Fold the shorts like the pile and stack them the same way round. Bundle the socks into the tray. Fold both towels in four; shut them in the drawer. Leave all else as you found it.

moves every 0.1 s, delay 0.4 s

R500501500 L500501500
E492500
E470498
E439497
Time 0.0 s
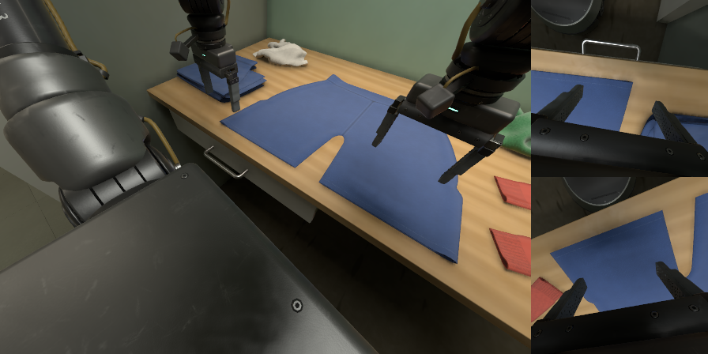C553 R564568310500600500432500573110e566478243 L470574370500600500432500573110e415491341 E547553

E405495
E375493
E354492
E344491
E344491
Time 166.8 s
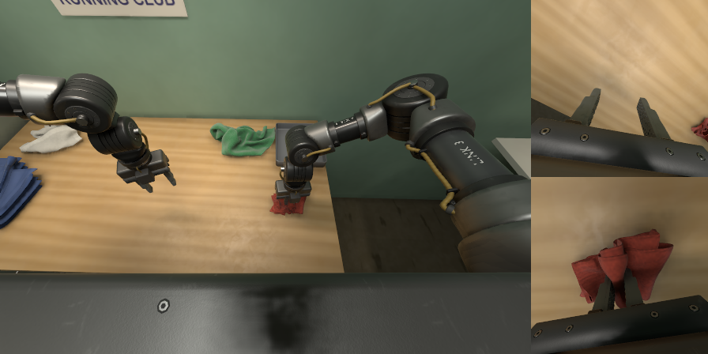C557 R521667328500600500599500511013e572565332 L419632326501600500594499535059e367539305 E500557

hold
hold
hold
hold
hold
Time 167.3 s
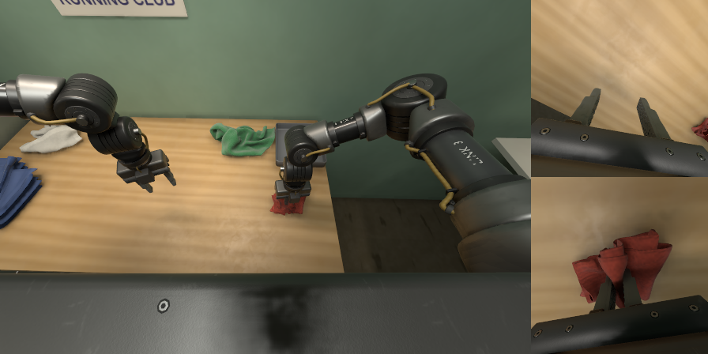C557 R521667328500600500599500511013e572565332 L419632326501600500594499535059e367539305 E500557

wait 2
R501498500500501500500
R501490500
R501480501500501500500
R501473501500502501500
R502472501
R502473502499503500500
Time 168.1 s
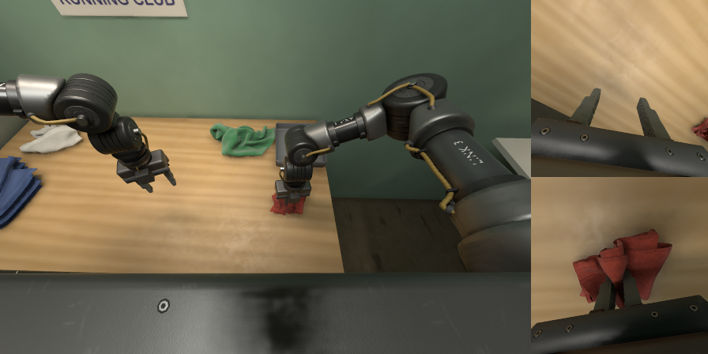C557 R521666328500600500599500510013e572564332 L419632326501600500594499535059e367539305 E500557

R503476505499508500500
R504478508500514500500
R505481512500518500500
R506481515500519500500
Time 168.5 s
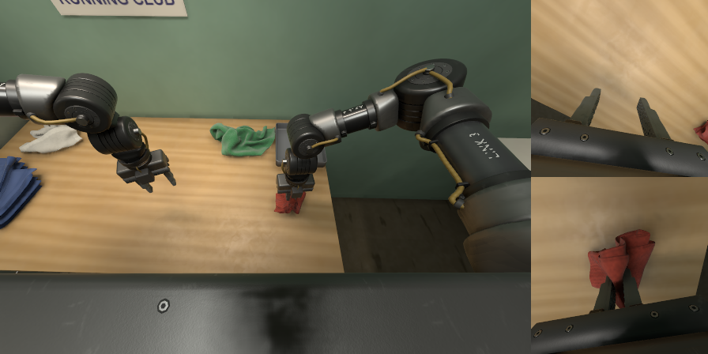C557 R522655329499600501600501509013e575556332 L419632326501600500594499535059e367539305 E500557

R507484517499518500500
R507485519500518500500
R506488519501519500500e505488499
R505491517501518500500e504491499
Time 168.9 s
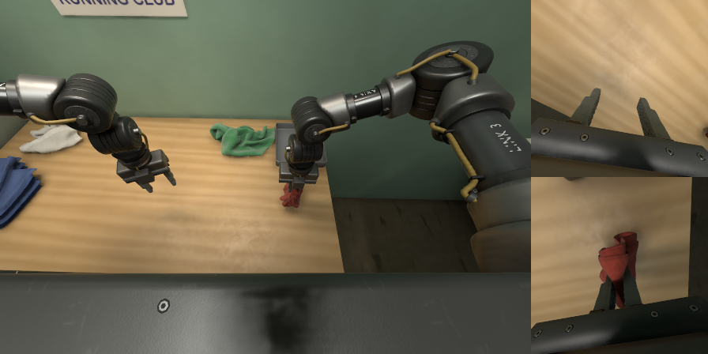C557 R523646332499600500599501489013e578550332 L419632326501600500594499535059e367539305 E500557

R505493517502518500500
R505494516503518501500
R505493517504518501500
R505495517504518501500
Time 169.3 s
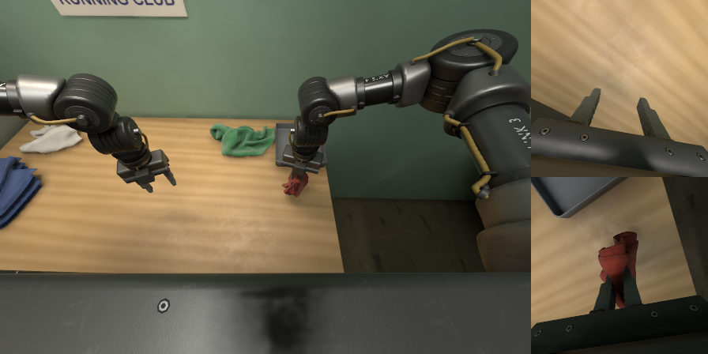C557 R526641339499600500593501464013e581547331 L419633326501600500594499535059e367539305 E500557

R504495517505518501500
R504496518505518501500
R504497518504518501500
R504498517504518501500
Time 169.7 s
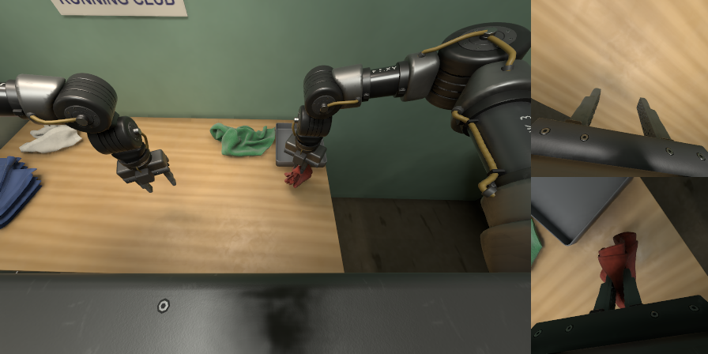C557 R528637346499600505582504443013e583545331 L419632326501600500594499535059e367539305 E500557

R504499514503515501500
R503500510502511501500
R501501506
R500501502501502500500
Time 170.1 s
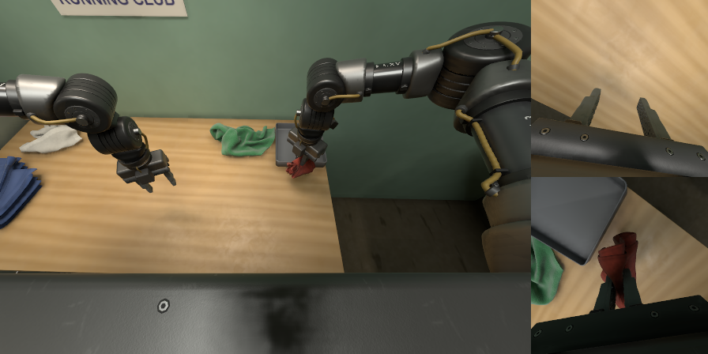C557 R529635354499599511565509424013e584545330 L419632326501600500594499535059e367539305 E500557

hold
hold
hold
hold
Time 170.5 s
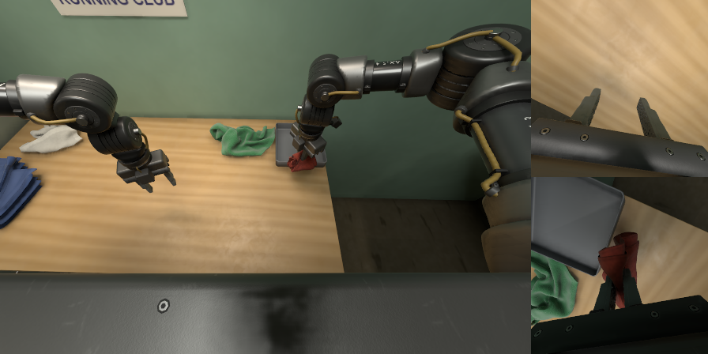C557 R530635357500599513555511417013e584545330 L419632326501600500594499535059e367539305 E500557

hold
hold
R501500505501502501500
R502500510503505501500
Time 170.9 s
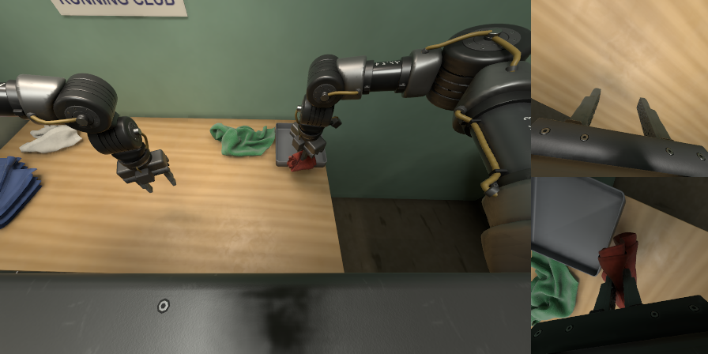C557 R530635357500599514555512417013e584545330 L419632326501600500594499535059e367539305 E500557

R503500517505507502500
R503499522507508502500
R504499524508509503500
R504499524508510503500e501500500
